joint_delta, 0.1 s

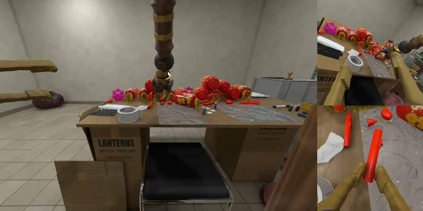R joints 129 0 -27 104 142 -5 94, 522 -474 98, 41 -41 -81, -87 -45 -22, 18. L joints 73 34 95 101 -8 -4 131, 521 -66 210, 33 -94 -2, -62 -24 75, 75. Torso joints 273. Head -46 18. Camera 152 -67 240, 66 -68 -32, -72 -70 1

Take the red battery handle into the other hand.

R555497511586512359494491 L456444539439545476528493
